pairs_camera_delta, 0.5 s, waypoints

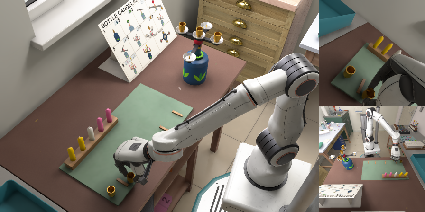R -103 249 1262, -1 67 74, -85 -40 35, 10, tips 21 44 176, 23 87 178, 9 62 94, -14 57 84, -30 58 75. Camera 1934, 1 -66 -75

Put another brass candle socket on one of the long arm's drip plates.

position x=+2 y=-56 z=-46 rotation rx=+0.0 ry=+0.0 rz=+0.1 grip=-10 thumb thumb_x=+1 thumb_y=+13 thumb_z=-4 index index_x=+1 index_y=-12 index_z=-4 middle middle_x=+0 middle_y=+1 middle_z=-4 ring ring_x=-1 ring_y=+2 ring_z=-4 little little_x=+0 little_y=+1 little_z=-3
